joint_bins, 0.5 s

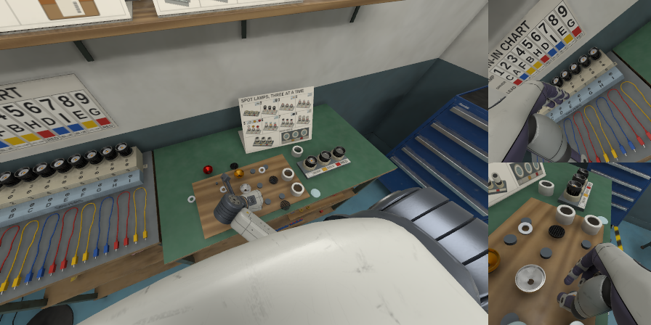R joints -10 1 -34 110 -47 -106 122, 369 -152 72, 34 -1 -94, -6 -100 -1, 5, tips 15 33 124, 15 61 125, 6 44 74, -10 40 66, -21 39 59. L joints -13 64 43 122 71 -90 13, 412 470 400, 0 0 -100, -100 0 0, 96, tips 15 12 123, 21 -106 124, 4 -106 125, -13 -107 122, -28 -104 102. Torso joints 845. Base. Head -22 55. Camera 117 -27 745, 53 -21 -82, -37 -93 0

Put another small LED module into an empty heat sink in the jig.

150 124 84 95 144 107 172 13 128 128 128 128 128 128 128 128 128 128 128 128 128 128 128 128 128 128 128 128 128 128 255 128 128 128 128 128 128 128 128 128 128 128 128 128 128 128 128 128 128 128 128 128
